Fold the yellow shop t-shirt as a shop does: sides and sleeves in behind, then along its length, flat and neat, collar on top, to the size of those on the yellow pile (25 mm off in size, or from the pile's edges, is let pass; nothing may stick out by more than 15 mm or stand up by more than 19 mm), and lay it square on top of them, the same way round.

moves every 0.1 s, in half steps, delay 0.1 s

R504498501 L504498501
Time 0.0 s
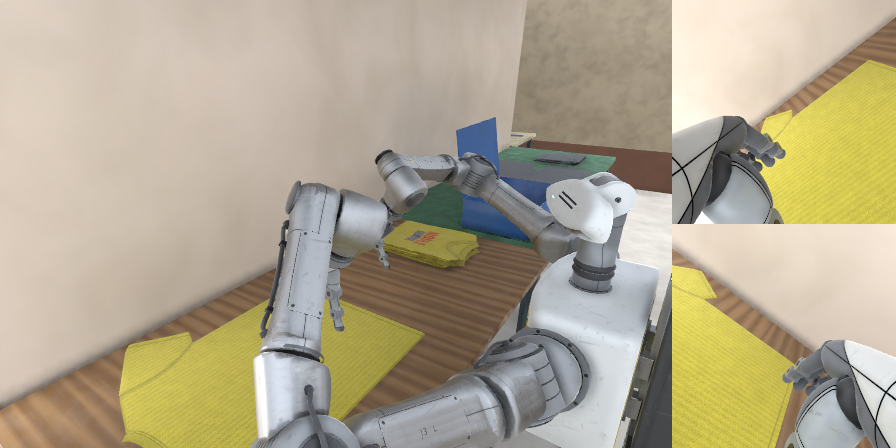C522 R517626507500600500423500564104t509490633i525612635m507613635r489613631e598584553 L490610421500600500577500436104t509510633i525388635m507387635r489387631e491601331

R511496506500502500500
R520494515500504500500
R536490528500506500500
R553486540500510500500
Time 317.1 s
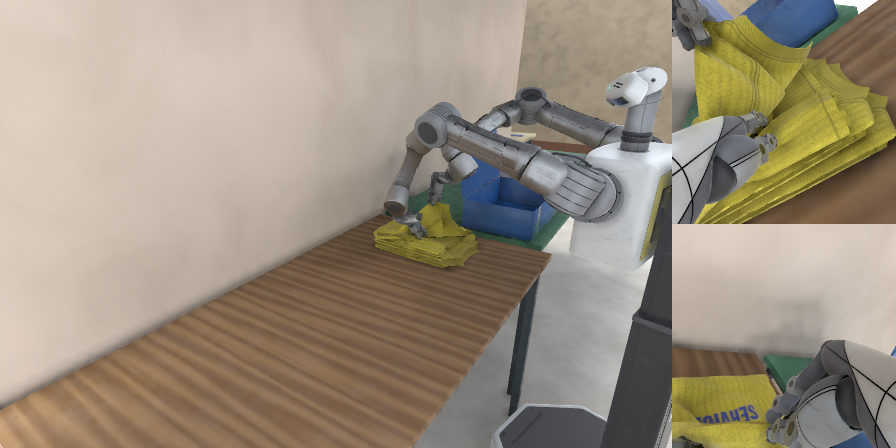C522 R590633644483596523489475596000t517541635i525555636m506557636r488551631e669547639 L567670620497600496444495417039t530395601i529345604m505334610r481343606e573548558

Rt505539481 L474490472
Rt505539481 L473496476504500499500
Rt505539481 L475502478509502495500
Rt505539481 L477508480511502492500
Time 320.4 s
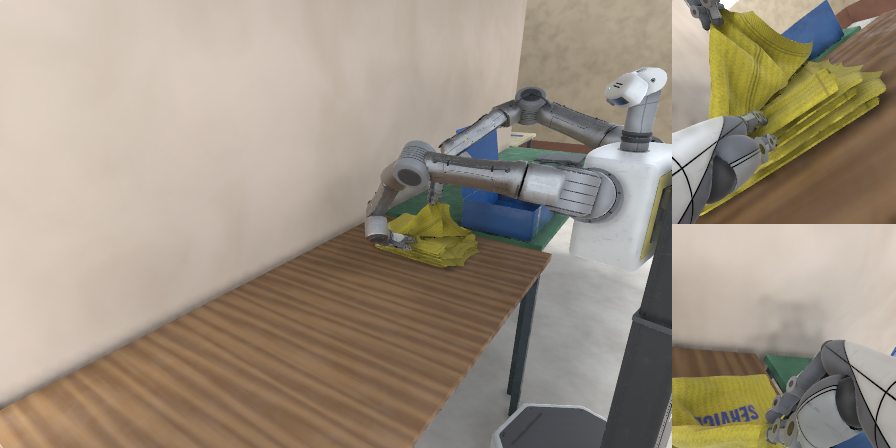C522 R590633644483596523489475596000t517541635i525555636m506557636r488551631e669547639 L558684618514597518443523421039t531395601i529345604m505334610r481343606e555573542

Rt505539481 L502506498
Rt505539481 Lm499501502
Rt505539481 Lm499502502
Rt505539481 Lm499503503
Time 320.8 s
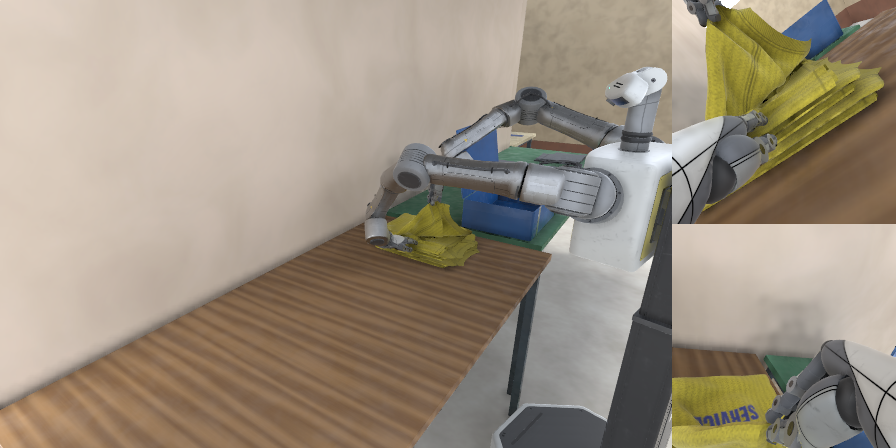C522 R590633644483596523489475596000t517541635i525555636m506557636r488551631e669547639 L558685618514597519443523421040t531395601i529345604m505332608r481343605e555575542

Rt505539481
Rt505539481 L502500500m500503504
Rt505539481 L500500498
Rt505539481 L499500496m499504504
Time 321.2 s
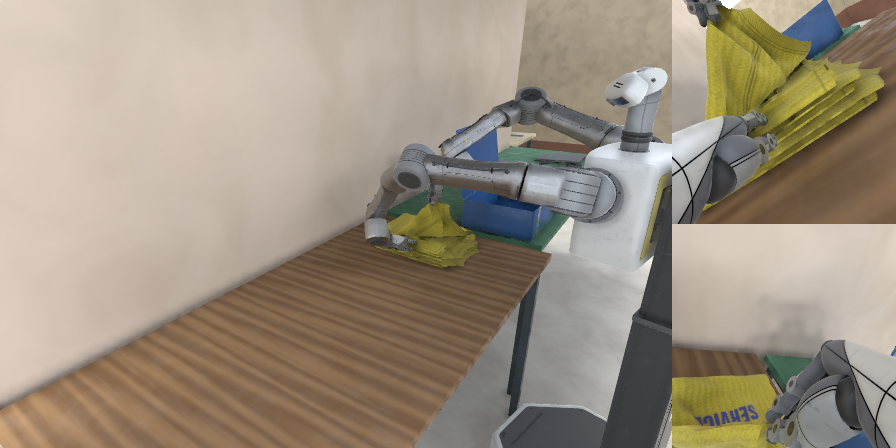C522 R590633644483596523489475596000t517541635i525555636m506557636r488551631e669547639 L558685618514597519443523421040t531395601i529345604m505333608r481343605e555575542

Rt505539481 L497500491m499504505
Rt505539481 L494498489m499505505
Rt505539481 L492498489
Rt505539481 L492498489
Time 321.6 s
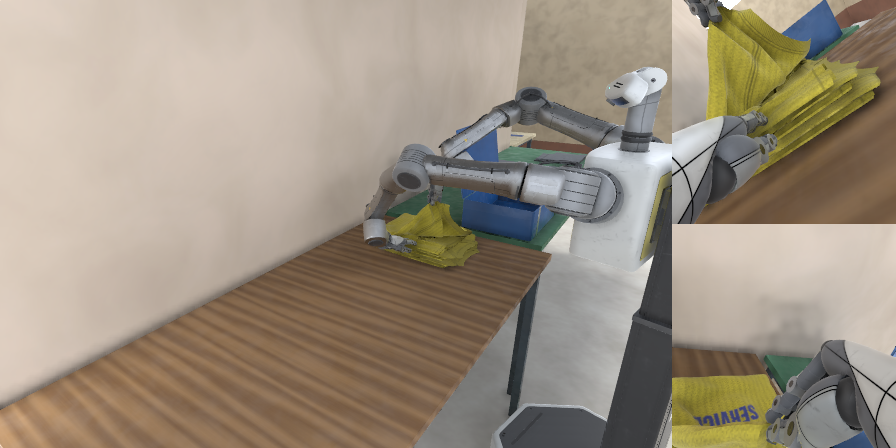C522 R590633644483596523489475596000t517541635i525555636m506557636r488551631e669547639 L557685616514597519443523421039t531395601i529345604m504334610r481343605e555575541

Rt505539481 L494500487m500503503
Rt505539481 L496500487
Rt505539481 L497500491
Rt505539481 L499498496
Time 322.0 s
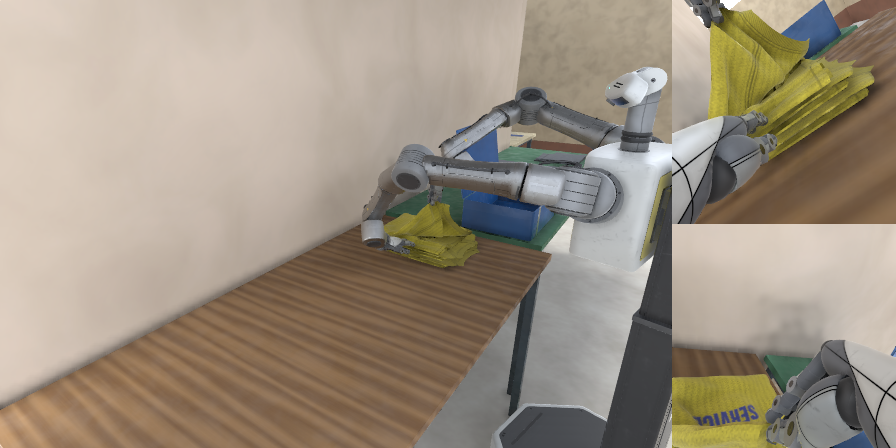C522 R590633644483596523489475596000t517541635i525555636m506557636r488551631e669547639 L555685614514597519443523421039t531395601i529345604m504335610r481343605e554575540

Rt505539481 Lm501503504
Rt505539481
Rt505539481
Rt505539481 L501500496
Rt505539481 L497500493
